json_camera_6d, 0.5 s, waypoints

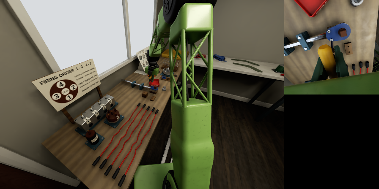R 85 -120 896, 0 77 64, 88 30 -37, 17. Base. Head -4 40. Camera 605, 0 -77 -64
{"arm": {"position": [0.085, -0.120, 0.896], "rotation": [0.480, -0.560, 0.675, 0.877, 0.305, -0.371], "gripper": 0.017}, "base": [0.000, 0.000, 0.000], "head": [-0.072, 0.693]}

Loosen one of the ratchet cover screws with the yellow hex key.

{"arm": {"position": [0.084, -0.111, 0.904], "rotation": [0.480, -0.560, 0.675, 0.877, 0.305, -0.371], "gripper": 0.000}, "base": [0.000, 0.000, 0.000], "head": [-0.072, 0.693]}
